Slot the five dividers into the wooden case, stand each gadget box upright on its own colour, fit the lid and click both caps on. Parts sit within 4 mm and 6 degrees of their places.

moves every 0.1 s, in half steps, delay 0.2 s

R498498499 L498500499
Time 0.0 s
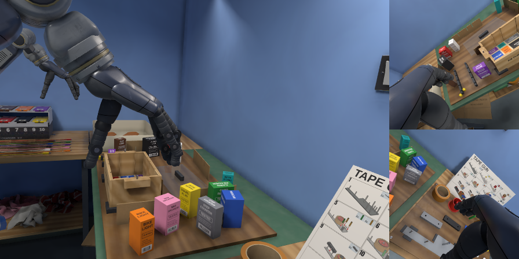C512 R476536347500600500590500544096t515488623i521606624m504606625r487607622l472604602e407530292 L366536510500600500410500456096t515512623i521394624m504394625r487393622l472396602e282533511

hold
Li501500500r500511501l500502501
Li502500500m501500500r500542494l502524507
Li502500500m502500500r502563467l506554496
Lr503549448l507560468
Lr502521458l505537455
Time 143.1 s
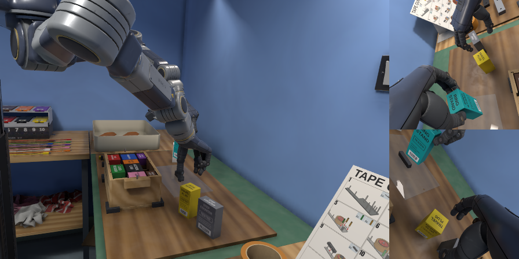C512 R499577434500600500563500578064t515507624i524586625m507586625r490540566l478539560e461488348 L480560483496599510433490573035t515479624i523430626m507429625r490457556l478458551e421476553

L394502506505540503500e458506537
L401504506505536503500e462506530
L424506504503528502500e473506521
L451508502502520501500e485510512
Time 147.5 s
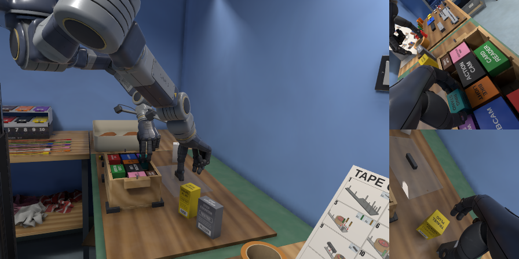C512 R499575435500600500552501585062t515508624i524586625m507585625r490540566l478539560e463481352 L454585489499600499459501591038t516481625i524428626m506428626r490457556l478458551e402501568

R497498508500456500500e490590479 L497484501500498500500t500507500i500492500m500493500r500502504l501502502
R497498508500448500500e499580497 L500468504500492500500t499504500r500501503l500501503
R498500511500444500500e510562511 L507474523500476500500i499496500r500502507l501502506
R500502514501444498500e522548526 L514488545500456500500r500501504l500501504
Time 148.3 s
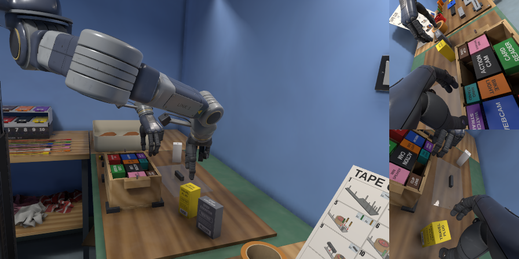C512 R500576440500600500481500598062t515508624i524586625m507585625r490540566l478539560e466505354 L458581499500600499430500572053t515487625i523419626m506419626r490459562l478460557e397490571

R498510511500446500500 L519498557501442498500r500500502l501500501e446574511
R500520512498448499500 L519498557501442498500e456570503
R499530509500462500500 L518500554500442500500r500501501l500500501e468560499
R501536503500480500500 L518500554500442500500
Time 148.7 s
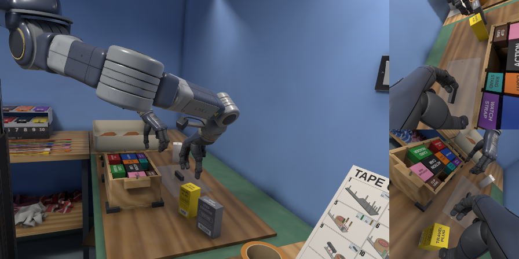C512 R500578442500600500442500582062t515508624i524586625m507585625r490540566l478539560e474509365 L462581511501600499406501534052t515487625i523420626m506419626r490459565l479461559e384505574

R498526499 L518498554502442501500
L518498554502442501500
L518500554501442498500e510536488
L518500554501442498500e520528487
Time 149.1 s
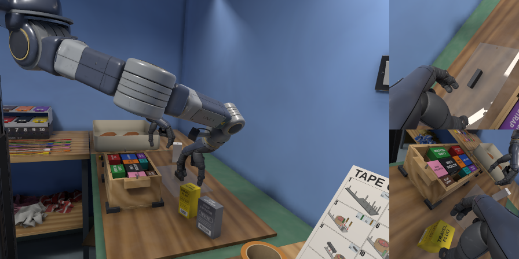C512 R500584443499600500432500573062t515508624i524586625m507585625r490540566l478539560e475512369 L467581525500600499401500484052t515487625i523420626m506419626r490460566l478461559e381516572

L519500552502442501500e527526487
L519500552502442501500e533522485
L518500554500444500500e533518485
R498500499 L518500554500444500500e536516485
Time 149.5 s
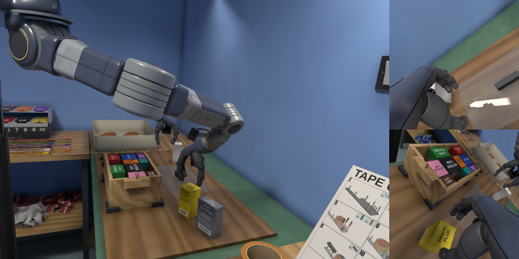C512 R500584443500600500432500573062t515508624i524586625m507585625r490540566l478539560e475512369 L472581537501600500418500442052t515487625i523420626m506419626r490460566l478461559e386522569

L518498554500442500500e541512483
L518498554500442500500e543510480
L516500553502442501500e546508479
L516500553502442501500e547504478
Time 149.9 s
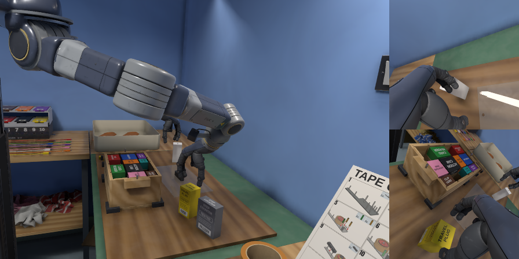C512 R500584443500600500432500573062t515508624i524586625m507585625r490540566l478539560e475512369 L476581548501600499446500416052t515487625i523420626m506419626r490460566l478461559e394525566

L518502554500444500500e549496479
L517504551500448500500e548488481
L513508539500460500500e540492482
L507512526501472498500
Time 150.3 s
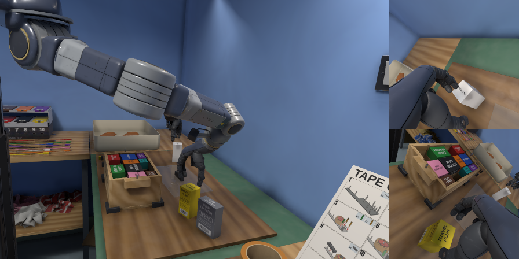C512 R500584443500600500432500573062t515508624i524586625m507585625r490540566l478539560e475512369 L480582562500600499493499400052t515487625i523420626m506419626r490460566l478461559e404524561

L501510513503486499500
hold
L497498498500500500500
hold
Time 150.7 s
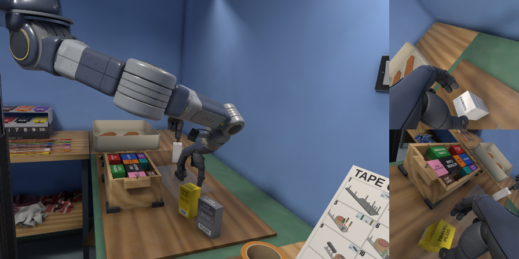C512 R500584443500600500432500573062t515508624i524586625m507585625r490540566l478539560e475512369 L482584565500600500506500400052t515487625i523420626m506419626r490460566l478461559e407525559

hold
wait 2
R501498498
hold
hold
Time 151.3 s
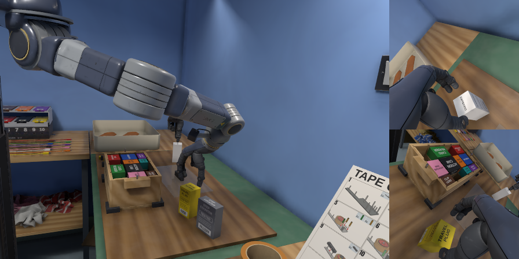C512 R500584443500600500432500573062t515508624i524586625m507585625r490540566l478539560e475512369 L482584565500600500506500400052t515487625i523420626m506419626r490460566l478461559e407525559

R497518501
R497538501501498498500 L497500501
R497542501
R497534501
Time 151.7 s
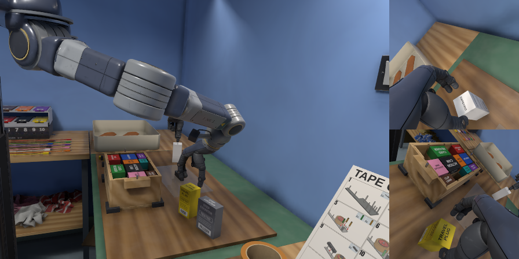C512 R500587443500600500432500573062t515508624i524586625m507585625r490540566l478539560e475514370 L482584565500600500506500400052t515487625i523420626m506419626r490460566l478461559e407525559

R497518501
R498504499 L498498499
hold
hold
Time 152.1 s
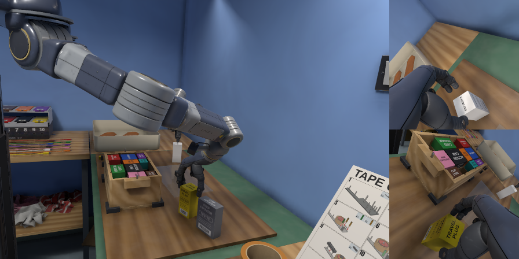C512 R500593443500600500431500572062t515508624i524586625m507585625r490540566l478539560e475517371 L482584565500600500506500400052t515487625i523420626m506419626r490460566l478461559e407525559

Rt500504500i500496500m500496500
Rt500505500i500495500m500495500
Rt500505500i500495500m500495500
Rt500504500i500495500m500495500
Rt500504500i500495500m500495500
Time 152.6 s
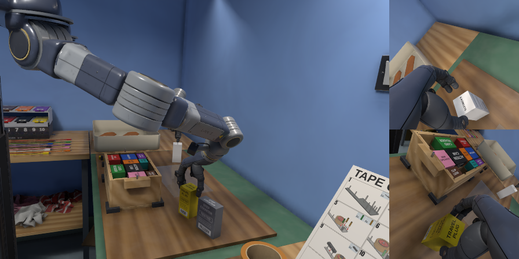C512 R500593443500600500431500572052t515513624i524580625m507580625r490540566l478539560e474517371 L482584565500600500506500400052t515487625i523420626m506419626r490460566l478461559e407525559

Rt500504500i500495500m500495500
Rt500499500i500495500m500499500
Rt500503500i500499500m500499500
Rt500509499i499498500m500497499r500500498l501500498
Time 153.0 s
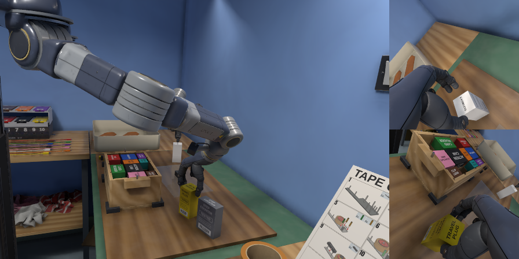C512 R500593443500600500431500572047t515514625i524576626m507577626r490540566l478539560e474517371 L482584565500600500506500400052t515487625i523420626m506419626r490460566l478461559e407525559

Rt501514498i499496499m500495498r500500497
R498496499t501512498r500500497l501500497
R498476499t500512499i500493499m499493499r500500497e506482499
R497450501r500500497l501500497e505466492
R497424501r500500497e505460489
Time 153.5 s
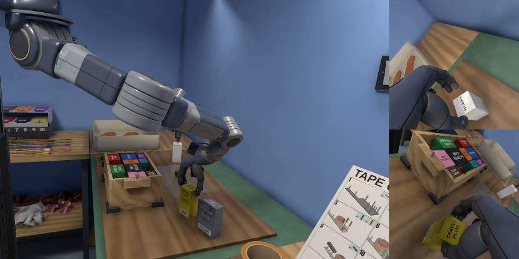C512 R500592443500600500431500572045t516516624i524576625m507577625r490540563l479539557e475516371 L482584565500600500506500400052t515487625i523420626m506419626r490460566l478461559e407525559

R496408500e502454485
R488402500499502502500t501513498r500501497l500500498e501450484
R477406502497504501500e496454481
R454422506498508499500e490456475
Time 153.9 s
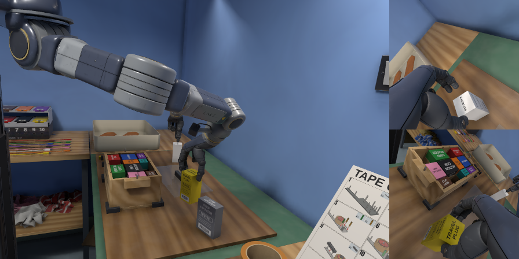C512 R500575443500600500431500573045t515515625i524575625m506576626r490540560l480539554e475505367 L482584565500600500506500400052t515487625i523420626m506419626r490460566l478461559e407525559

R430442510497512501500m500494498r500501498l500501499
R413464511497516501500
R404480513499518502500e479478470
R402492513499518502500i499494499r499501499l500501499
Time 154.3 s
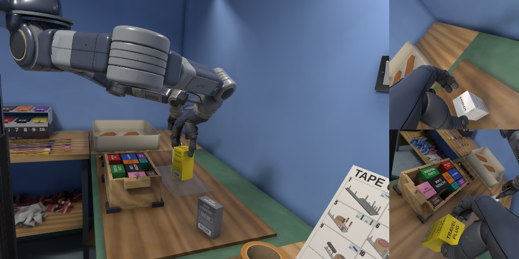C512 R488559445501600498437502578045t515516624i524576625m506576625r490541557l479540552e471497359 L482584565500600500506500400052t515487625i523420626m506419626r490460566l478461559e407525559

R402498513496518502500
R402500513496518502500e490478486
R402502513499518502500e493472496
R404506513499518502500e501468506
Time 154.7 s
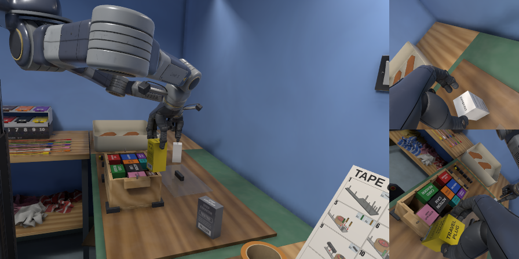C512 R467558448500600496449503586045t515516624i524576625m506576625r490542556l478541551e467492355 L482584565500600500506500400052t515487625i523420626m506419626r490460566l478461559e407525559

R413510511497516501500
R435516509499512502500
R459520505
R480512502499502502500
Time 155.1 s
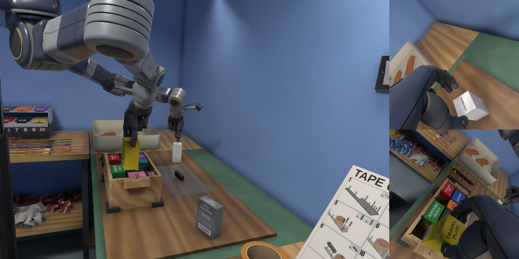C512 R447560450499600494459505591045t515516624i524576625m506576625r490542556l478541551e469486357 L482584565500600500506500400052t515487625i523420626m506419626r490460566l478461559e407524559

R493504500
hold
hold
R497508501501500498500 L497518501
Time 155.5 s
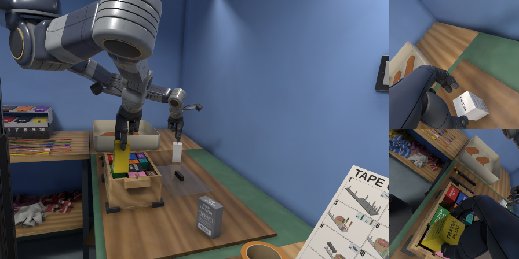C512 R444562451497600494461505592045t515516624i524576625m506576625r490542556l478541551e470486359 L482584565500600500506500400052t515487625i523420626m506419626r490460566l478461559e407524559

R497518501 L498536503
R499528502e509512508 L499540502
R500534500e509514508 L497534501
R496532495501500498500e504516505 L497520498
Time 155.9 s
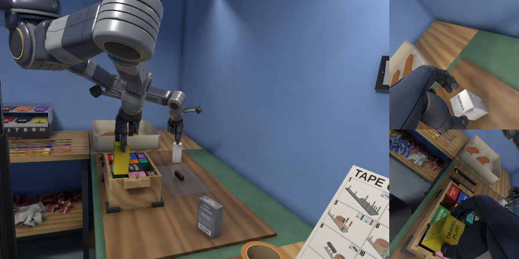C512 R444566451498600494461504592045t515516624i524576625m506576625r490542556l478541551e471487360 L482590566500600500506500400052t515487625i523420626m506419626r490460566l478461559e407527558

R492530490e500516500
R493528493e502520501
R497530498e505522503
R498536496506500499500e498526499 L499498502
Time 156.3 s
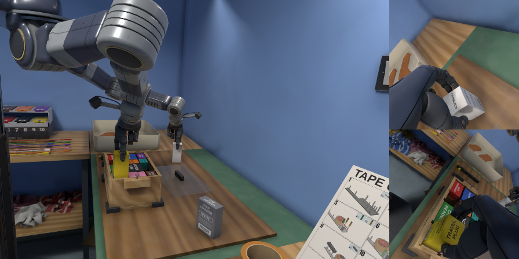C512 R443574450499600495461504592045t515516624i524576625m506576625r490542556l478541551e472491360 L481593565500600500506500400052t515487625i523420626m506419626r490460566l478461559e407529557

R497542493509500496500
R497540493508500495500
R496530495
R497516498503500499500
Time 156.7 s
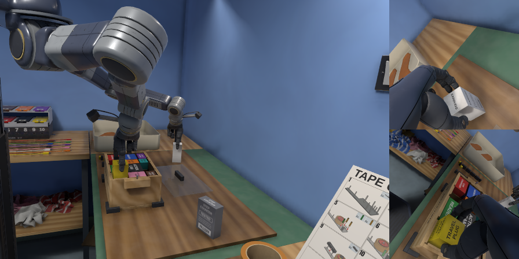C512 R443581449500600499461501592045t515516624i524576625m506576625r490542556l478541551e470498358 L482593566500600500506500400052t515487625i523420626m506419626r490460566l478461559e407528557

hold
hold
Rt500510499i500496500m500496500r500501500l500501500 Lt500496500i500505500m500505500
Rt500503500i500499500m500499500l500501500 Lt500495500
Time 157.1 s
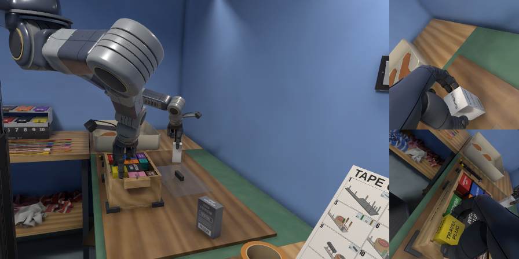C512 R443584449501600501461500592045t515515624i524575625m506575625r490542556l478541551e470499358 L482593566500600500506500400052t515487625i523420626m506419626r490460566l478461559e407528557

Rt500499500i500501500m500501500r500499500l500499500 Li500506500m500505500
Rt500498500i500502500m500502500r500499500l500499500 Lt500495500i500506500m500505500
Rt500496500i500503500m500503500 Lt500495500i500507500m500505500
Rt500495500i500504500m500504500 Lt500495500i500507500m500505500
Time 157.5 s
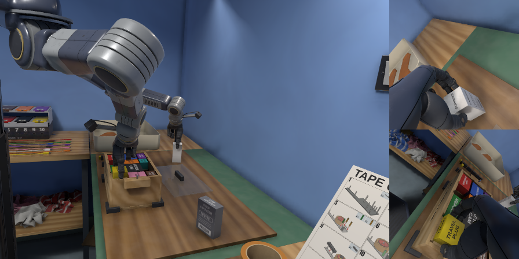C512 R443584449501600501461500592048t516514624i524578626m506578626r490542556l478541551e470499358 L482593566500600500506500400040t515482625i523427626m506426626r490460566l478461559e407528557

Rt500494500i500505500m500505500r500500503l501500501 Lt500500499i500502499m500506499
Rt500497500r500499503l501499505 Lt500495499i500504499m500501499
R497500501t499500500r500499507 Lt501489498i500505499m500502499r500499498l501500499
Rl500499503 Lt501484498i500507499m500503499r500500497l501500497
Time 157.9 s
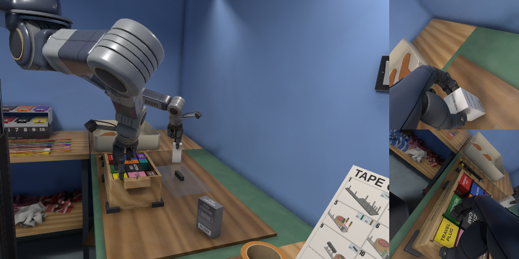C512 R443585449500600501461499592059t515509624i524583626m506583626r490541559l478540553e470499358 L482593566500600500506500400037t515482625i524430626m506430625r490460566l478461559e407528557

R498496499t500501500r500500504l500500502 L498494499i499507498m500505498r500500497
R501480498t500501500r500500502 L498472499i499508498r500500497l501500497
R508466495500506500500r500500502l501500502 L498442499t501488497r500500497
R537474483500520500500r500500502 L496414500m500505499r500500497l500500498e503462518
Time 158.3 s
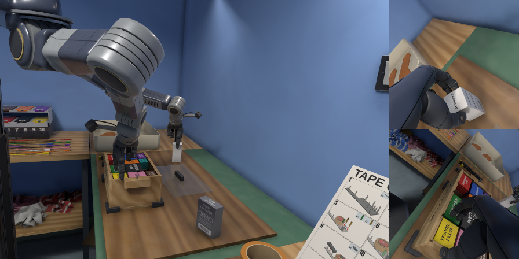C512 R443583449500600501461499592058t515510624i524583626m506583626r490540564l478540557e470498357 L482590566500600500506500400035t515480625i524430626m506429625r490460562l479461556e407528558

R565490472500534500500l500500502 L495400497500502500500e503452521
R582498467500542500500l500500501 L487398483500514500500r500499497l500500498e492456523
R589500464500546500500 L479408466500530500500e476464527
R590500462498546499500 L471436453503546499500l500499498e463474529
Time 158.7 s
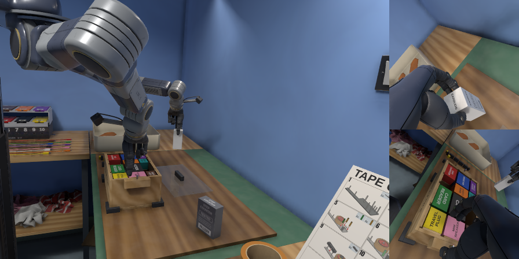C512 R456580444500600501484499599058t515510624i524583626m506583626r490540566l478539559e462493349 L481570564500600500501500400035t515480624i524430626m506429625r490460559l479460554e406519562

R589500464498546499500 L463464443503556499500t502487498r499499498
R589500464500546500500 L459484438501560498500
R589500464500546500500e490492494 L460494437501560498500
R589502464500546500500 L461500435501560498500r500498499l500499499e446498518
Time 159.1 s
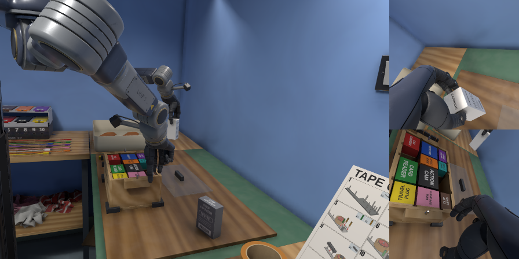C512 R477580436500600500520500598058t515510624i524583626m506583626r490540566l478539559e456492344 L473560552502600502462502408035t515480624i524430626m506429625r490459557l478459552e396516569

R589502464498546499500 L460500437501562498500e443496516
R589500464498546499500 L460500437501562498500e442496513
R589500464501546498500 L460500437499560497500e443494511
R582504467501544498500 L459500438499560497500e445490508
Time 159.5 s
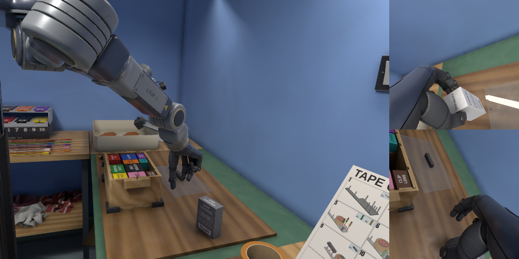C512 R500580427500600500557500582058t515510624i524583626m506583626r490540566l478539559e456490344 L464560536504600502420505440035t516480624i524430626m506430625r490457556l478458551e383515572

R571508469500538500500 L459498438499560497500e444490507
R552512478500526500500 L460498437498560499500e449486506
R530518486498516499500 L460500437498560499500e456478505
R511512493498508499500 L459500438499562497500e459472505
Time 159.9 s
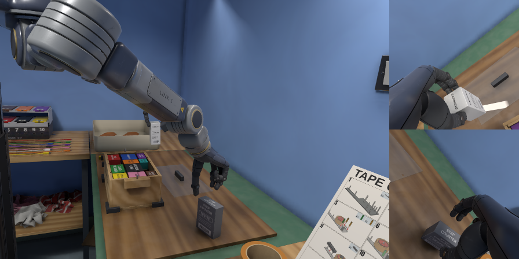C512 R513582422499600501574500567058t515510624i524583626m506583626r490540566l478539559e457495345 L456560524506600500403506477035t516480624i524430626m506430625r490457556l478458551e371513574

L460500439498562496500e466464505
L460500439497560498500
L460500439498560499500
L461500438498560499500
